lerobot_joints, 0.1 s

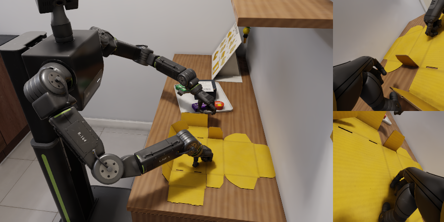R joints 35 21 -48 80 43 -55 -10, 552 -54 -2, 2 -1 -100, 69 73 0, 21, tips 11 16 89, 14 62 89, 5 36 61, -8 34 54, -18 33 49. L joints 42 50 -58 95 53 -36 11, 572 194 75, 18 -11 -98, -83 51 -21, 27, tips 14 -13 90, 13 -68 91, 5 -36 62, -8 -34 56, -18 -33 50. Torso joints 754. Base. Camera 526 -858 801, -12 82 -56, 99 13 -2
{"right_j1.pos": 35.0, "right_j2.pos": 20.9, "right_j3.pos": -47.9, "right_j4.pos": 80.3, "right_j5.pos": 43.3, "right_j6.pos": -55.2, "right_j7.pos": -9.7, "right_grip.pos": 26, "right_thumb_x.pos": 10.6, "right_thumb_y.pos": 16.0, "right_thumb_z.pos": 88.8, "right_index_x.pos": 14.0, "right_index_y.pos": 62.0, "right_index_z.pos": 89.1, "right_middle_x.pos": 5.1, "right_middle_y.pos": 36.5, "right_middle_z.pos": 61.1, "right_ring_x.pos": -8.1, "right_ring_y.pos": 34.4, "right_ring_z.pos": 54.3, "right_little_x.pos": -18.2, "right_little_y.pos": 33.4, "right_little_z.pos": 48.5, "left_j1.pos": 42.1, "left_j2.pos": 50.1, "left_j3.pos": -58.1, "left_j4.pos": 95.1, "left_j5.pos": 52.9, "left_j6.pos": -36.5, "left_j7.pos": 10.5, "left_grip.pos": 33, "left_thumb_x.pos": 14.5, "left_thumb_y.pos": -12.8, "left_thumb_z.pos": 89.9, "left_index_x.pos": 13.0, "left_index_y.pos": -67.8, "left_index_z.pos": 91.3, "left_middle_x.pos": 5.1, "left_middle_y.pos": -36.5, "left_middle_z.pos": 62.2, "left_ring_x.pos": -8.3, "left_ring_y.pos": -34.0, "left_ring_z.pos": 55.8, "left_little_x.pos": -17.8, "left_little_y.pos": -32.9, "left_little_z.pos": 50.3, "t1.pos": 754.4, "forward.pos": 0.0, "left.pos": 0.0, "turn_left.pos": 0.0}

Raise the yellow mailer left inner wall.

{"right_j1.pos": 34.4, "right_j2.pos": 20.3, "right_j3.pos": -48.1, "right_j4.pos": 77.7, "right_j5.pos": 44.0, "right_j6.pos": -53.0, "right_j7.pos": -11.3, "right_grip.pos": 31, "right_thumb_x.pos": 13.2, "right_thumb_y.pos": 13.3, "right_thumb_z.pos": 90.0, "right_index_x.pos": 13.5, "right_index_y.pos": 63.9, "right_index_z.pos": 90.7, "right_middle_x.pos": 5.1, "right_middle_y.pos": 36.5, "right_middle_z.pos": 61.2, "right_ring_x.pos": -8.1, "right_ring_y.pos": 34.4, "right_ring_z.pos": 53.6, "right_little_x.pos": -18.0, "right_little_y.pos": 33.5, "right_little_z.pos": 48.1, "left_j1.pos": 41.5, "left_j2.pos": 44.8, "left_j3.pos": -57.7, "left_j4.pos": 95.2, "left_j5.pos": 45.4, "left_j6.pos": -39.4, "left_j7.pos": 16.2, "left_grip.pos": 35, "left_thumb_x.pos": 17.0, "left_thumb_y.pos": -10.6, "left_thumb_z.pos": 90.0, "left_index_x.pos": 12.5, "left_index_y.pos": -67.3, "left_index_z.pos": 91.3, "left_middle_x.pos": 5.1, "left_middle_y.pos": -36.5, "left_middle_z.pos": 62.3, "left_ring_x.pos": -8.4, "left_ring_y.pos": -34.0, "left_ring_z.pos": 55.8, "left_little_x.pos": -17.6, "left_little_y.pos": -32.9, "left_little_z.pos": 50.3, "t1.pos": 752.8, "forward.pos": 0.0, "left.pos": 0.0, "turn_left.pos": 0.0}
